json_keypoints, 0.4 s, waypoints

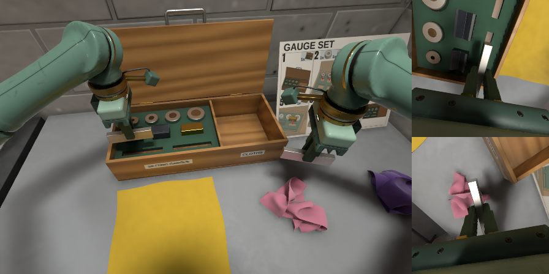R 411 -231 158, 0 1 -100, 98 -21 0, 13. L 483 191 150, -1 0 -100, -98 -18 1, 13. Base. Head 0 50. Camera 155 0 520, 64 0 -77, 0 -100 0
{"right": {"points": [411.0, -232.3, 277.9, 394.9, -227.7, 158.0, 426.7, -234.6, 157.9]}, "left": {"points": [484.8, 191.1, 270.1, 467.4, 187.8, 150.3, 499.4, 193.6, 149.9]}, "base": [0.0, 0.0, 0.000], "head": [-0.002, 0.872]}

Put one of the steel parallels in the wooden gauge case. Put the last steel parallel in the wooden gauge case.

{"right": {"points": [410.6, -232.4, 279.1, 400.6, -229.1, 159.1, 420.2, -233.4, 159.0]}, "left": {"points": [482.0, 179.5, 239.9, 470.5, 177.2, 120.0, 490.3, 180.3, 119.7]}}
